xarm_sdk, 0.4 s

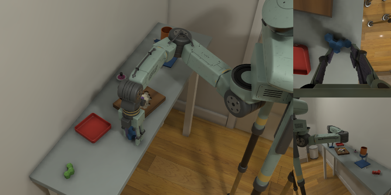R 619 101 32, 0 0 -100, -94 34 0, 49. Base. Camera 410 905 1091, 13 -69 -71, -98 -19 0
arm.set_servo_cartesian([618.6, 100.8, 32.2, 179.9, -0.1, -110.2])
arm.set_gripper_position(344)
base.move(0.0, 0.0, 0.0)

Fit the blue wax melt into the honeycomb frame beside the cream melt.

arm.set_servo_cartesian([618.7, 100.8, 34.6, 179.9, -0.1, -110.2])
arm.set_gripper_position(285)
base.move(-0.1, 0.0, 0.0)
